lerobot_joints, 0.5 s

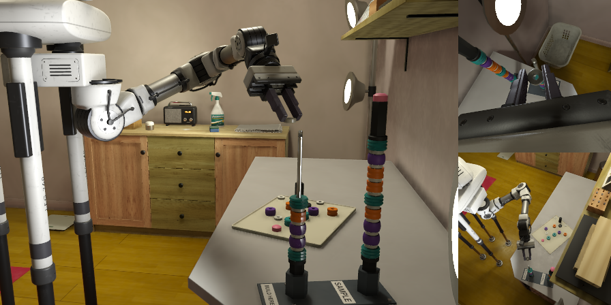R joints -42 109 73 111 74 51 -11, 711 -282 389, 31 -67 -67, -91 -42 1, 25. Torso joints 672. Base. Camera 583 -1172 499, 0 98 -21, 100 -1 -1
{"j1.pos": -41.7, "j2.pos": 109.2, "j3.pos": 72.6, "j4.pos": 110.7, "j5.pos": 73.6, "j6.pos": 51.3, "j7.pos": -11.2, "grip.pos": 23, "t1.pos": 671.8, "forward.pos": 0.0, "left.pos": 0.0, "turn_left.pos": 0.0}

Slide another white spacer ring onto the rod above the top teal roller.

{"j1.pos": -35.5, "j2.pos": 109.9, "j3.pos": 76.3, "j4.pos": 106.3, "j5.pos": 76.0, "j6.pos": 49.6, "j7.pos": -12.5, "grip.pos": 0, "t1.pos": 671.8, "forward.pos": 0.0, "left.pos": 0.1, "turn_left.pos": 0.0}
